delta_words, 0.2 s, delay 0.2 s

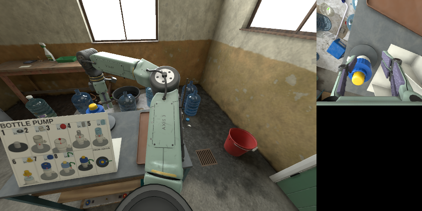R -299 384 482, 0 100 1, 49 1 -87, 66. Base. Camera 584, 0 65 76, 100 0 0

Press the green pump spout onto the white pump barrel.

R right 97 down 33 away 9 cw 7 B500500500
